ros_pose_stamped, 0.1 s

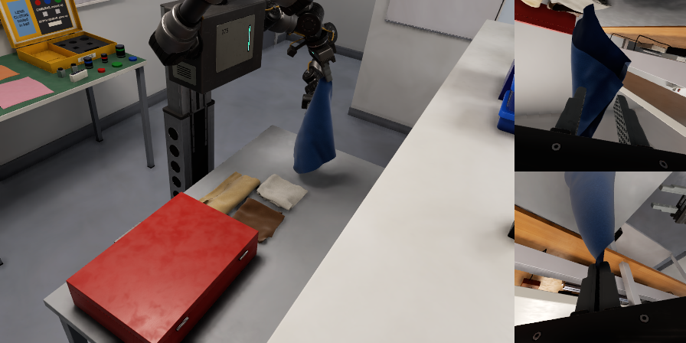R 507 25 423, 27 35 -90, -78 62 1, 2. L 407 188 176, 50 -86 -9, 86 51 0, 36. Base. Camera 1027 -1113 941, -45 66 -60, 80 60 7
right_pose: {position: {x: 0.5071, y: 0.0247, z: 0.4233}, orientation: {x: -0.422, y: 0.878, z: 0.100, w: 0.202}}
right_gripper: {position: 0.0019}
left_pose: {position: {x: 0.4070, y: 0.1883, z: 0.1762}, orientation: {x: 0.365, y: 0.641, z: -0.337, w: 0.586}}
left_gripper: {position: 0.0363}
base: {forward: 0.0000, left: 0.0000, turn_left: 0.000}

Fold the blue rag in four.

right_pose: {position: {x: 0.5072, y: 0.0249, z: 0.4241}, orientation: {x: -0.489, y: 0.842, z: 0.086, w: 0.213}}
right_gripper: {position: 0.0004}
left_pose: {position: {x: 0.4065, y: 0.1886, z: 0.1766}, orientation: {x: 0.365, y: 0.641, z: -0.337, w: 0.586}}
base: {forward: 0.0001, left: 0.0000, turn_left: 0.000}
